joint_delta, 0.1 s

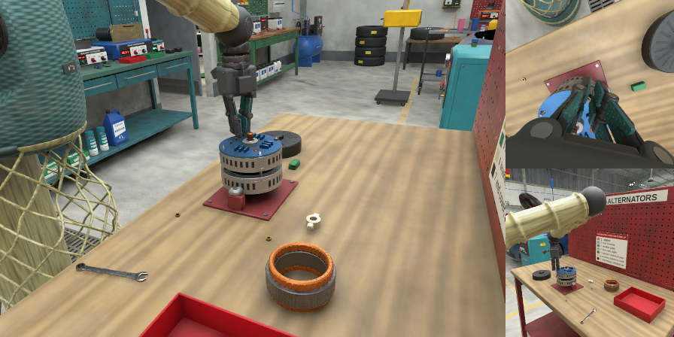R joints 116 38 55 112 -77 -66 -57, 685 -134 150, 1 0 -100, 85 52 0, 9. Torso joints 700. Camera 802 -954 424, -10 90 -42, 100 9 -4

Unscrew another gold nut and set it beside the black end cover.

R487513517505494486241497
